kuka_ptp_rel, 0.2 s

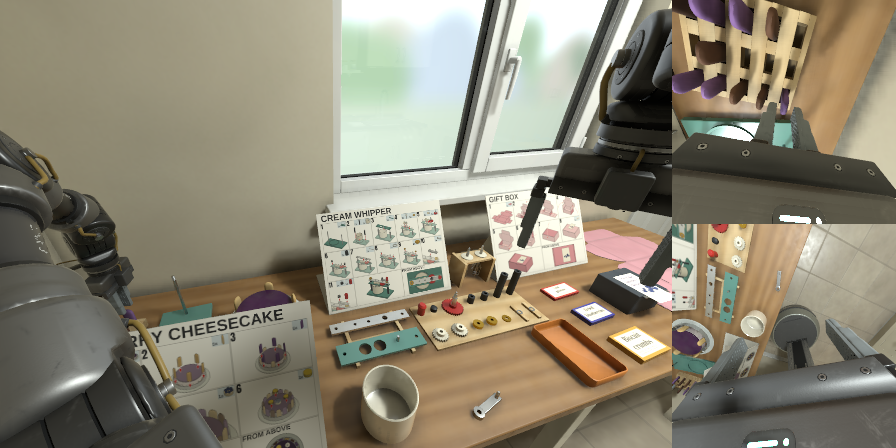R joints 150 -13 -144 73 -28 74 -170, 527 1 1168, 0 0 -100, 0 -100 0, 110. L joints 0 115 -68 77 -25 37 -139, 156 822 833, 0 0 -100, 68 73 0, 22. Torso joints 634. Base. Camera 120 59 1358, 67 57 -47, 64 -77 0

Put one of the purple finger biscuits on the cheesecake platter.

R: PTP_REL {A1 0.04, A2 0.07, A3 0.03, A4 0.12, A5 -0.01, A6 -0.07, A7 0.00}
L: PTP_REL {A1 -0.34, A2 -1.25, A3 0.13, A4 -0.46, A5 0.32, A6 -0.82, A7 0.09}
